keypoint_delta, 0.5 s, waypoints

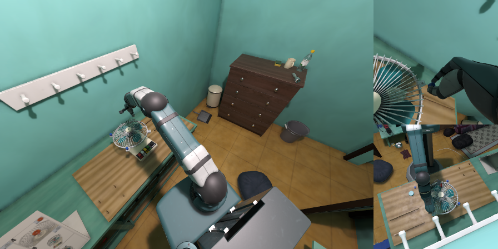R -409 670 660, 1 100 -1, -66 1 75, 4, tips 15 33 124, 16 59 126, 7 45 65. Base. Camera 1666, 0 77 64, 100 0 0

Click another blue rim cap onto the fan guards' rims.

R480535506495500505500500498t500506499i501493498m500500498 B500500500
